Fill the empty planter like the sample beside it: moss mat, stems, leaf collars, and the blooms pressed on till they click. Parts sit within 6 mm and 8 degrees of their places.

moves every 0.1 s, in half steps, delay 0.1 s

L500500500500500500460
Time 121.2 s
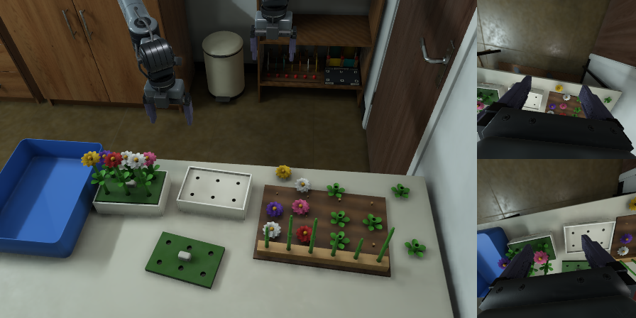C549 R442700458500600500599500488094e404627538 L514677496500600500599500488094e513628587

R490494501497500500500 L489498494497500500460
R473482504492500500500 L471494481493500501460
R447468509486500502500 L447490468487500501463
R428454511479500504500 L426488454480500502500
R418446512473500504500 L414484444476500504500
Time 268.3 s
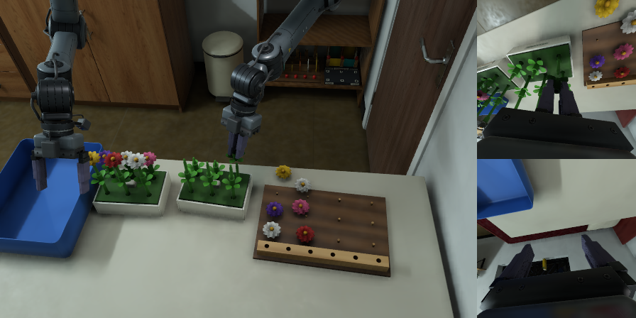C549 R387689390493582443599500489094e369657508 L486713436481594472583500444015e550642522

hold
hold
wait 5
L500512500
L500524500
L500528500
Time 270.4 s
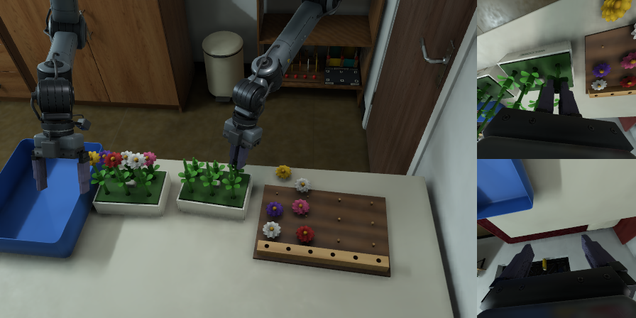C549 R388689390493582443599500489094e369657508 L486725436481594472583500444015e548644520

L500520500
L500506500
hold
hold
L500500500500500500516
hold
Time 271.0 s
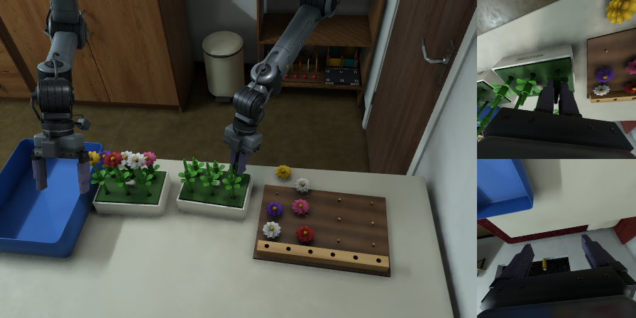C549 R387689390493582443599500489094e369657508 L486730436481594471583500444015e547645519

hold
hold
hold
hold
L504494504
L511482514
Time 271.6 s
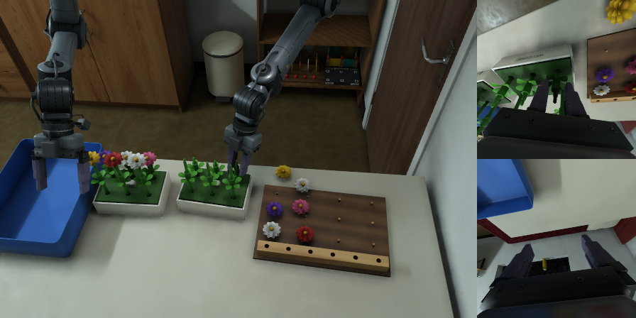C549 R388689390493582443599500489094e369657508 L486730436481594471583500444031e547645519

L516476520
L519478517
L531486506500502500532
L552494494500504500500
L567504478500504500500
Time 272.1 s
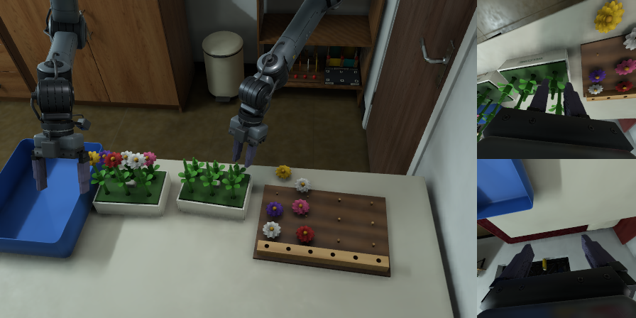C549 R387689391493582443599500489094e369657508 L491725439481594472583500444031e552640523

L575516459500504500500
L569530442500506500500
L558542431501506499500
L541544430501506499500
L524542438500504500500
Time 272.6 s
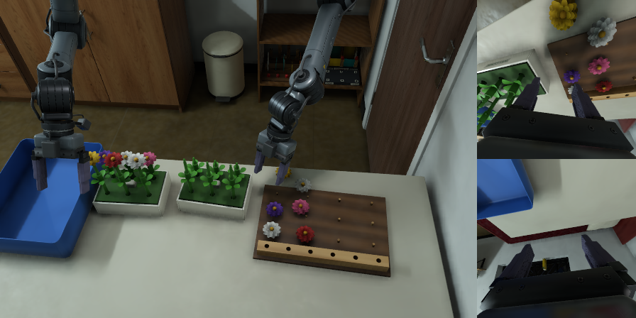C549 R388689391493582443599500489094e369657508 L511733425480594473580500439063e557644510

L512536455500504500500
L503526475
L500516489
hold
L500502500
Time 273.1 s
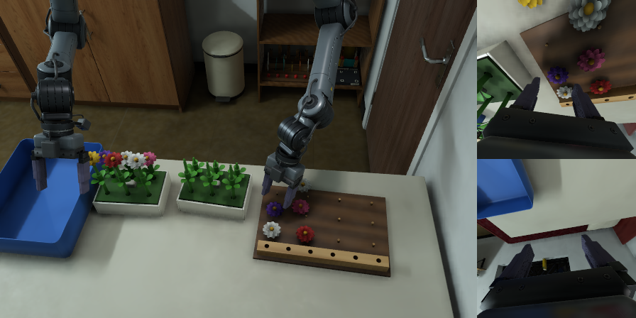C549 R387689390493582443599500489094e369657508 L513740416479594473578500438063e556648503

hold
hold
hold
L500514500
L499528496
L496536493
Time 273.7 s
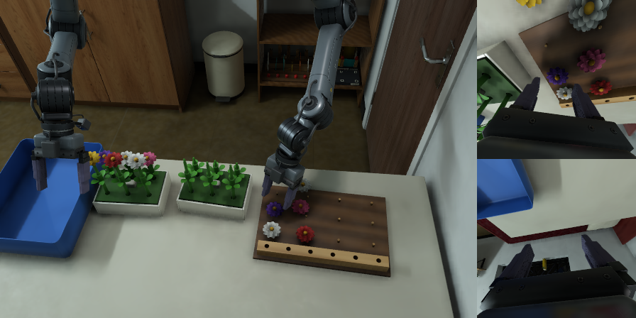C549 R388689390493582443599500489094e369657508 L513741416479594473578500438063e555648503

L495538491
L494534494
L494528494
L497516497
hold
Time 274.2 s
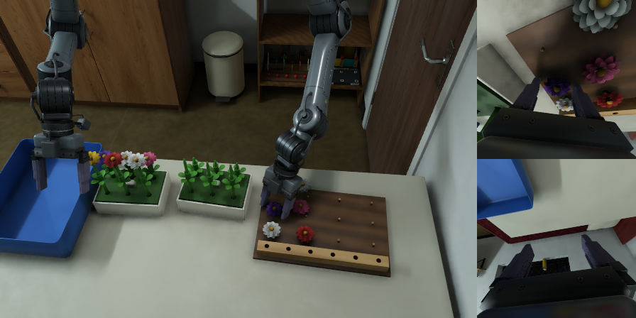C549 R387689390493582443599500489094e369657508 L512751415479594473578500438063e552651498

hold
L500500500500500500472
hold
hold
hold
L500500500
